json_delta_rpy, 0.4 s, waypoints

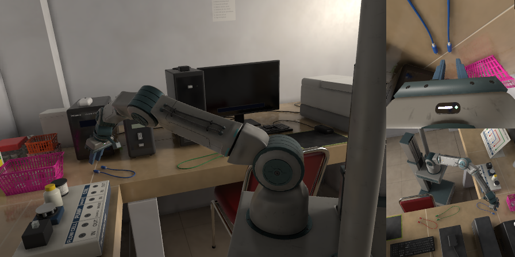R 810 -255 64, 50 -7 -86, 17 98 2, 26. Base. Camera 69 629 486, 29 -91 -29, -96 -28 -8

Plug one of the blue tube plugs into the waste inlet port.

{"arm": {"position": {"x": -1.0, "y": -1.2, "z": -52.4}, "rotation": {"roll": -0.6, "pitch": -0.9, "yaw": -1.0}}, "base": {"forward": 0.1, "left": 0.0, "turn_left": 0.0}}
